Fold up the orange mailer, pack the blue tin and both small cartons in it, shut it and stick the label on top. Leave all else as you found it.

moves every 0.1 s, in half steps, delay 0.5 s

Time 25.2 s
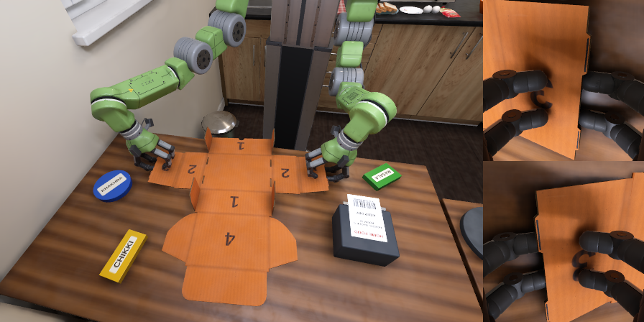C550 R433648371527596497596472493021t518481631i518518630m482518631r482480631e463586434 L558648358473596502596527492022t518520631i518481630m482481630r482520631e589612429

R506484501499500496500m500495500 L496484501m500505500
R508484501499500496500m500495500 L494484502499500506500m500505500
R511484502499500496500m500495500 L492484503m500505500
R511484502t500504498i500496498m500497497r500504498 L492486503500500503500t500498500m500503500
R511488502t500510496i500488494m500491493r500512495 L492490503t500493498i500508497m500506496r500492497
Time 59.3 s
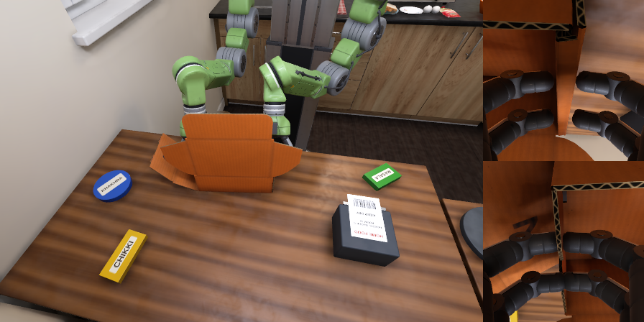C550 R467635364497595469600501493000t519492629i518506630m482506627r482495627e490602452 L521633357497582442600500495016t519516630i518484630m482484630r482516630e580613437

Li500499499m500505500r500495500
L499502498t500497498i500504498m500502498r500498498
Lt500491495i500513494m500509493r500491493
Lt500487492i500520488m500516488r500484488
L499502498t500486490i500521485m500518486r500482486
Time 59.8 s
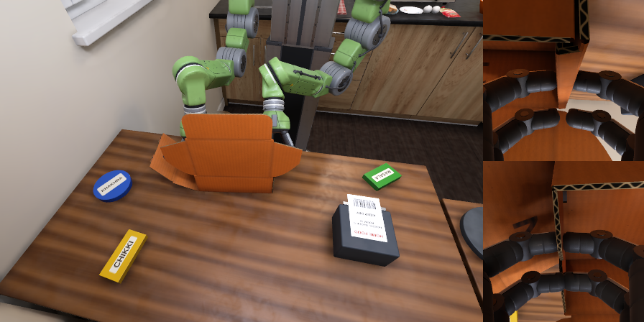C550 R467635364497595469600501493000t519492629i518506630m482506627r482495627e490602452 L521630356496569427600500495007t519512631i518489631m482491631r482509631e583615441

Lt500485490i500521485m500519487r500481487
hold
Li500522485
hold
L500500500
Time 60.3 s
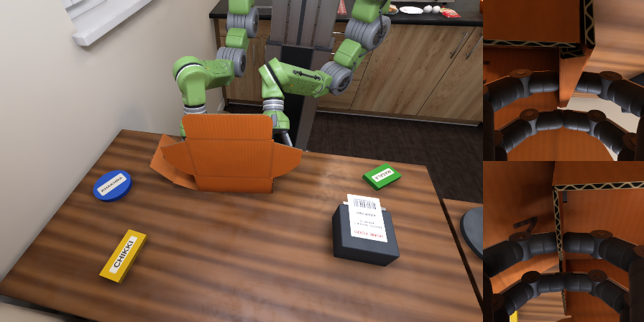C550 R467635364497595469600501492000t519492629i518506630m482506627r482495627e490602452 L521630356496568427600500495004t519511630i518491630m482495628r482505628e583615441

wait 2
L500506500
L500512500t499488492i500519488m500515490r500485490
L500520500t499490494i500516490m500512493r500487492
L500526500t500491495i500514492m500511494r500489494
L502530499t500492496i500513493m500509495r500490495
L502534499t500493496i500512493m500508495r500491495
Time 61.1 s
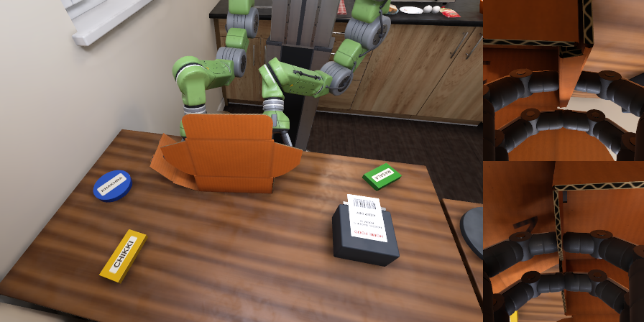C550 R467635364497595469600501492000t519492629i518506630m482506627r482495627e490602452 L521630356496568427600500495004t519511631i518491630m482495628r482505629e583615441

L502528499i500511494r500492495
L502532499i500510495m500507496
L502532499t500493497m500507497r500493496
L502532499
L502532499t500494498r500494497
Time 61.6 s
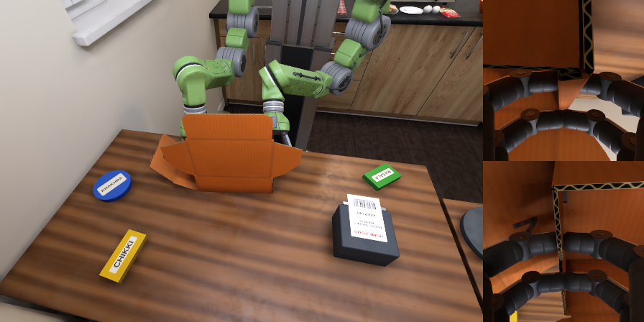C550 R467635364497595469600501493000t519492629i518506630m482506627r482495627e490602452 L521632356496567426600501495004t518511630i518491630m482495629r482505629e584616441

L502534499m500506497
Li500509496
hold
Lm500506498
hold
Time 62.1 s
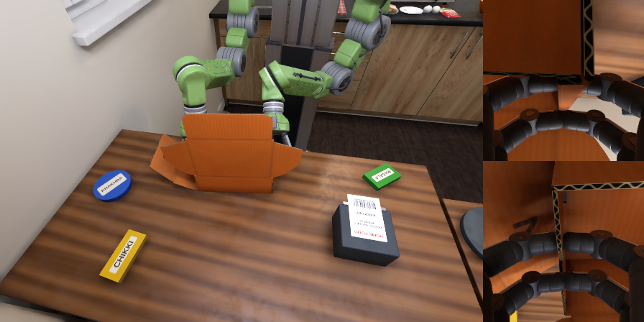C550 R467635364497595469600501493000t519492629i518506630m482506628r482495627e490602452 L521632356495567426600501495004t518511630i518491630m482494628r482505629e584616441

R501526502t500509494i500486491m500486493r500513493
R502518499t500503498i500495497m500495498r500505498
R500508497t500499500i500500501m500500501r500500501
R500502497t500499500i500501500m500501500r500499500
R499494496
R500484497t500499500i500501500m500500499
R497470495t500496500i500504500m500503500r500497500
R478456493502498496500t500489500i500513500m500510501r500489502
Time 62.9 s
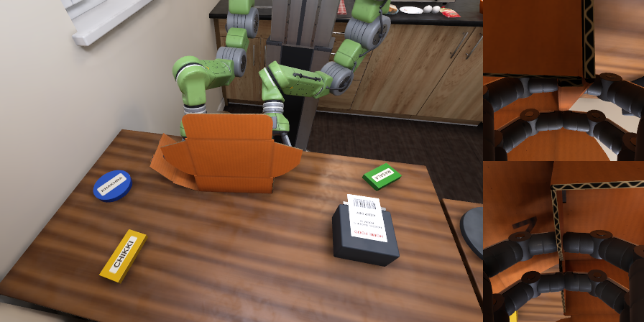C550 R467635364497595470600500492000t519491630i518506630m482506628r482494627e490602452 L521632356495567426600501495005t518511630i518491629m482494628r482505628e584616441

R456444487506496491500t500485501i500517500m500516502r500483502
R433440488508494487500t500484501i500519500m500519502r500480502
R419446493507494485500m500514501
R405460503506494484500
R396472512505496482500i500503500m500504500r500496501
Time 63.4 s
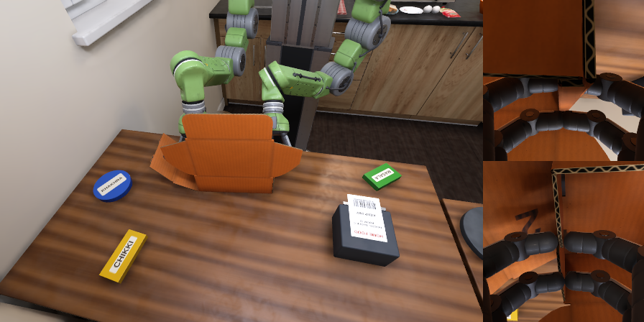C550 R466629364499596471600499493011t519485630i518512630m482511628r482490628e489598449 L521632356495567426600501495005t518511630i518491629m482494628r482505628e584616442

R389486517505496482500
R388496515504496485500
R389516512502498489500
R395538508500498490500
R429562503
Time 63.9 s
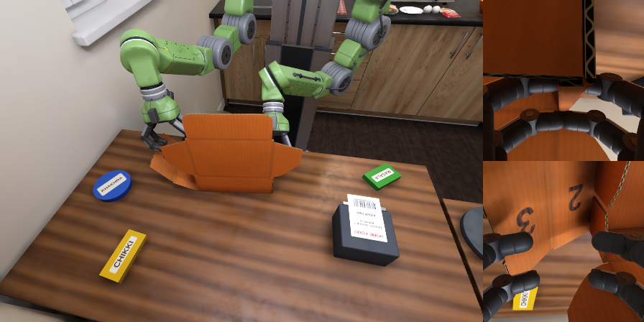C550 R445617364513596477599486497046t519469631i518530630m482530630r482470630e474585439 L521632356495567426600501495005t518512630i518491629m482494628r482506628e584616442

R466574500499500498500
R492582499
R500576497
R503552498
hold
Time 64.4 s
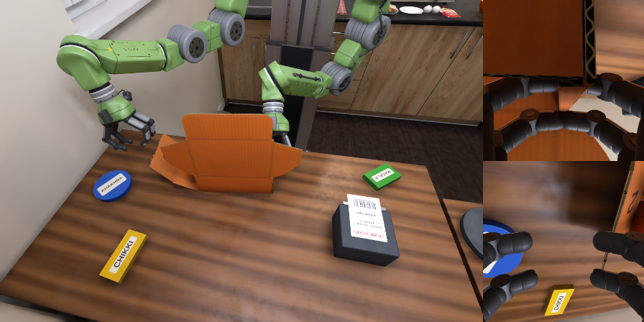C550 R419622367525594479597474500046t519469631i518531630m482531630r482469631e456577435 L521632356496567426600501495005t518512630i518491629m482495627r482506628e584616442

hold
R500500497
R503500498
R515496497
R529488497
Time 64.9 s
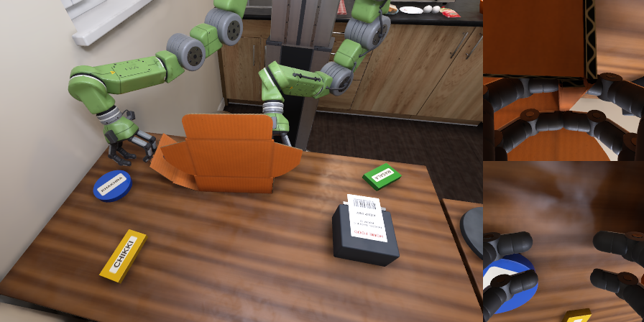C550 R418637367525594478597474500046t519469631i518531630m482531630r482469631e456584436 L521632356496567426600501495005t518512630i518491629m482495627r482506628e584616442

R548464495
R561446493e535492507 Le504506502
R567452492503500498500
R565472488504500495500
R566488486504498492500
R565494484505496489500
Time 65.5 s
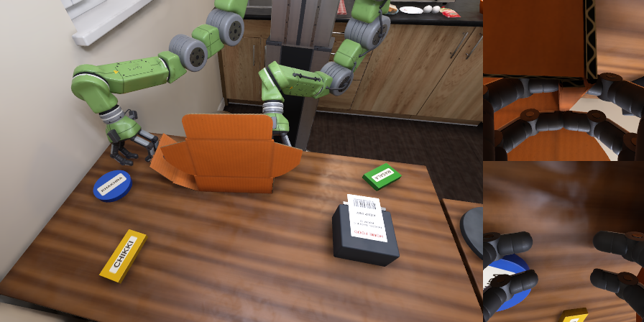C550 R422635367524594478597475500046t519469631i518531630m482531630r482469631e460586437 L521632356496567426600501495005t518512630i518491629m482495627r482506628e584616442

R563500485505498487500
R561506486507498485500
R558512489504498485500
R557516491504498485500i500500501
R553520495505498489500
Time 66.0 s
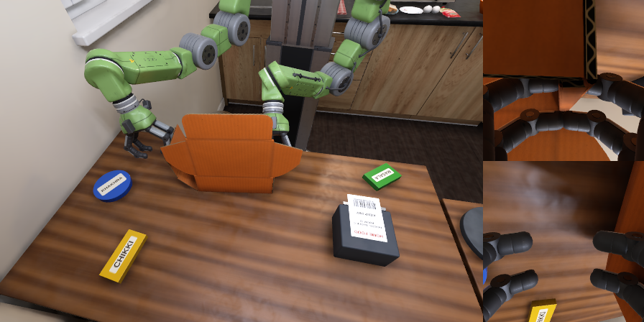C550 R439626365528594480596472500046t519469631i518531630m482531630r482469631e467585437 L521632356496567426600501495005t518512630i518491629m482495627r482506628e584616442

R548520495505498494500
R545516495
R545510495501500502500t499502500i500499500m500498500r500502500
R547508497500502510500t499501500i500500501r500503499
R548508495501504519500t500505498i500498501m500492498r500509497
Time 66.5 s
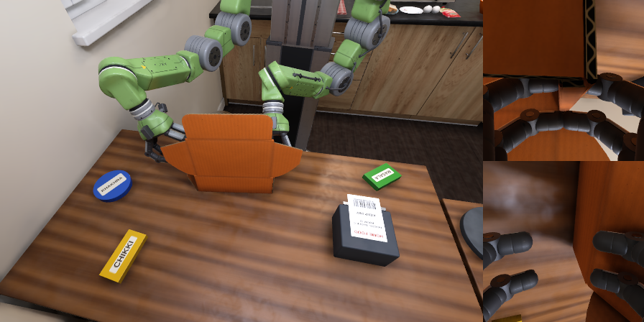C550 R455628363539591485592460500046t519469631i518531631m482531630r482469631e471587436 L521632356496567426600501495005t518512630i518491629m482495627r482506628e584616442

R542512497502504528500t500508497i500495501m500488497r500513496
R532514497503504535500t500508497m500489497r500512496
R520518498503506539500t500499501i500514508m500505502r500496502
R513520498502506538500t500498502i500507509m500502503r500497503
R508530501505504531500t500503502i500502507m500498503r500498502
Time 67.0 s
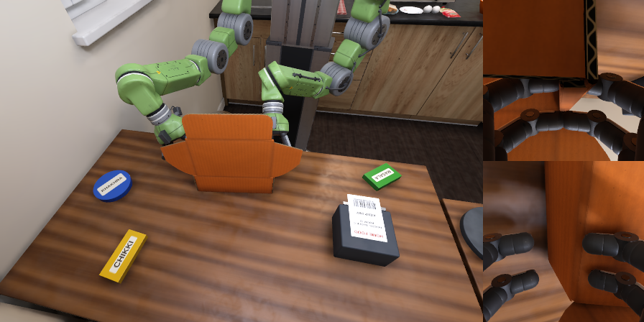C550 R465630362537592486593463499034t518470631i518520625m482528629r482471630e478590438 L521632356496567426600501495005t518512630i518491629m482495627r482506628e584616442

R501536504504502524500t500501501i500498503m500496501r500499501
R495540503505502514500i500503501m500495500
R493540500m500495500
R489534498m500495500
R490530500t500505498i500494498m500496498r500505498
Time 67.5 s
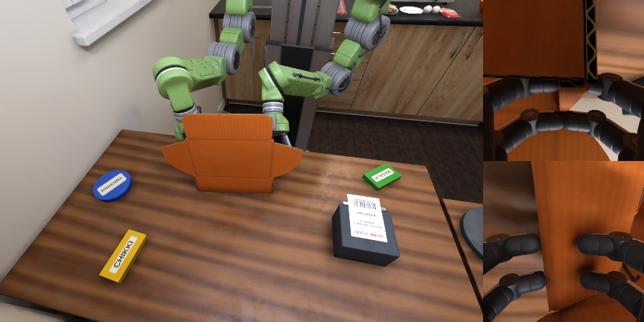C550 R470632362508599487600492495030t518475630i518520629m482522630r482475630e487594440 L521632356496567426600501495005t518512630i518491629m482495627r482506628e584616441

R489526498t500505498m500496498r500506498
R489524498t500505498i500493498m500496498r500506498
R489522498i500495499m500494498r500504499
R487522499t500503500i500494499m500493498
R487522499t500503500i500493498m500492498r500504499
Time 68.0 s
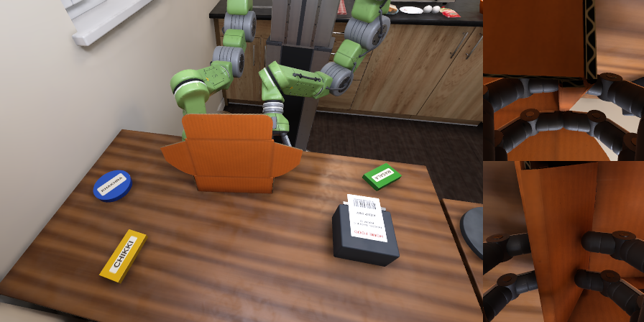C550 R469640363499599489600500494030t518476631i518522630m482516630r482475630e489597442 L521632356495567426600501495005t518512630i518491629m482495627r482506628e584616441

R487522499t500504499
R486524500i500492497m500490497r500505498
Rt500504498i500491497r500506498
Ri500490497m500488497r500506498
R486526500t500505498i500489496m500488496r500507497
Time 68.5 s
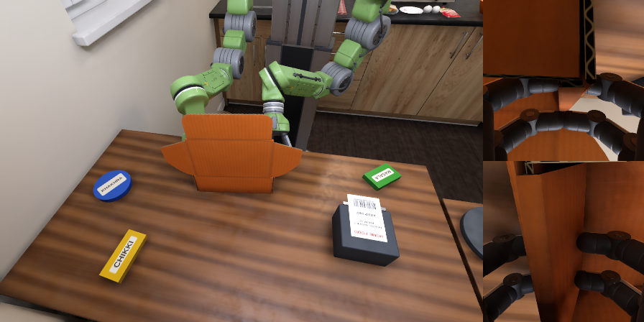C550 R469643363500599489600500494021t518481629i518518629m482517629r482480628e488598442 L521632356495567426600501495005t518511630i518491629m482494628r482506628e584616441

Ri500488496m500487496r500508497
Rt500506498i500487496m500486495
R487526502m500485495r500509497
R487528502t500507497i500486495r500510496
Ri500485494m500484494
Rt500508497i500484494m500483493r500511495
hold
Rt500509496i500483493m500482492r500512494
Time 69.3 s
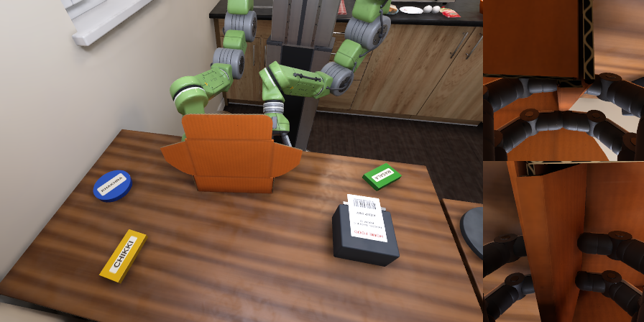C550 R468643363500599488600499494021t518482628i518518628m482517628r482482628e488598442 L521632356495567426600501495005t518511630i518491629m482494628r482505628e584616441

hold
Ri500482492m500480492r500514494
hold
Rt500509497i500484493m500482493r500513494
Ri500489495r500511495
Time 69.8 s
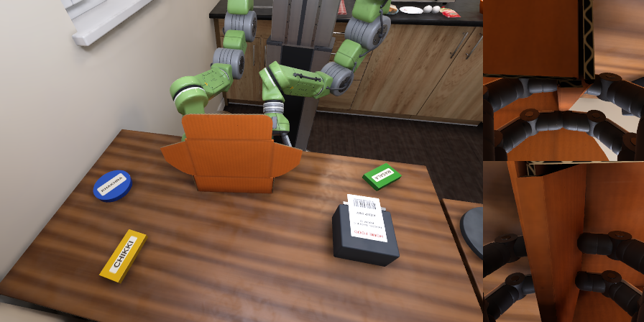C550 R468643363500599488600499494020t518482628i518518628m482517628r482482628e488598442 L521632356495567426600501495005t518511630i518491629m482494628r482505628e584616441

Ri500491496r500511495
Rt500507497i500490496m500487493r500512494
Rt500507496i500489495m500486492
Rr500513493
R498502497500500500500
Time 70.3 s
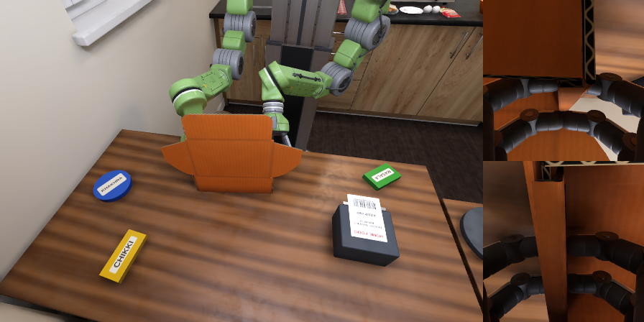C550 R467645363499599489600500494006t518487626i518509624m482509625r482487625e488599442 L521632356495567426600501495005t518511630i518491629m482494628r482505628e584616441

hold
R498504497
hold
Rm500486491
R499502498
hold
Lr500494498
Lm500505498r500495498
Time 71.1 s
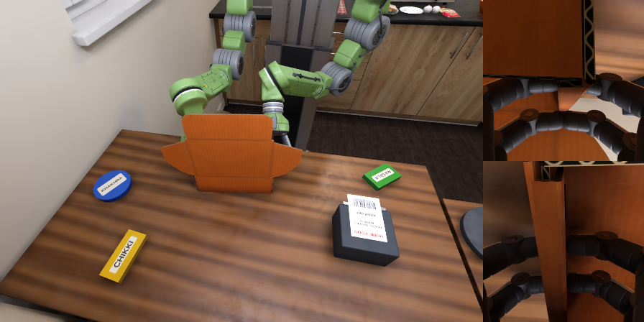C550 R467645363499599489600500494006t518487627i518508625m482508626r482487626e488599442 L521632356495567426600501495005t518511630i518491629m482494627r482506627e584616442

Rt500505498i500493497m500491495r500508496 Lm500504498r500496498
Rt500501499i500499499m500498499r500502499 Lm500505498r500495498
R498496497497500500500t500499500i500501500m500501500r500499500
R497482495488500501500t500498500
R497470495478500501500i500501500m500501500r500499500
R497466495471500501500
R497468492470500502500
R499472491470500502500m500499499r500502500
R499476491470500502500i500499499
R499478491468500500500r500502500
R499478491470500502500t501503504i500505505m500504504r500500504
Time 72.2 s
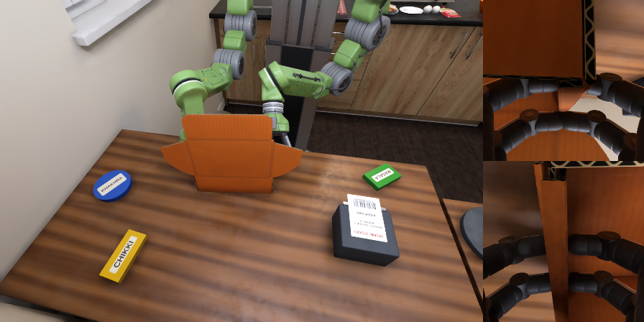C550 R467639362499597476600500494010t518485627i518511626m482511627r482485627e489601447 L521632356495567426600501495005t518511630i518491629m482494627r482506627e584616441

R499482491472500502500t501504504r500496504
R499488491477500502500
R500494493483500500500t500502500m500502501
R501498494488500501500t500502498i500495498m500496498r500505498
Rt500507495i500488494m500488494r500513494
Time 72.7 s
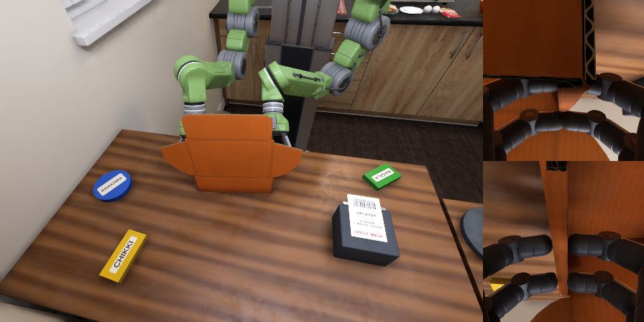C550 R466632360497587450600500494010t518485628i518512627m482511627r482487628e491607458 L521632356495567426600501495005t518511630i518491629m482494627r482506627e584616441

R503502498t500512492i500481489m500482489r500520489
R502504499t500513491i500483488m500483489r500517489
Rt500514491i500482488m500487492r500514492
Ri500482489m500487493
hold
